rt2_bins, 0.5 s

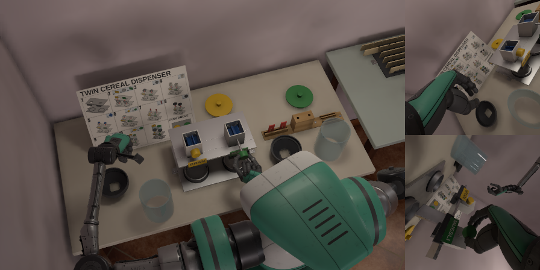R 409 -25 943, 100 0 -1, 0 99 14, 25, tips 15 26 124, 24 66 126, 6 67 125, -10 43 56, -22 41 51. L 468 374 1066, 0 1 -100, -91 42 0, 11, tips 15 -34 124, 24 -60 126, 6 -60 125, -10 -40 66, -21 -39 59. Base. Camera -319 304 2464, 49 -12 -86, -27 -96 -2

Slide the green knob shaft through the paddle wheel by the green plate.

0 131 130 128 128 128 128 227 128 128 128 128 128 128 128 128 128 128 128 128 128 128 128 128 128 128 128 128 128 223 128 128 128 128 128 128 128 128 128 128 128 128 128 128 128 128 128 128
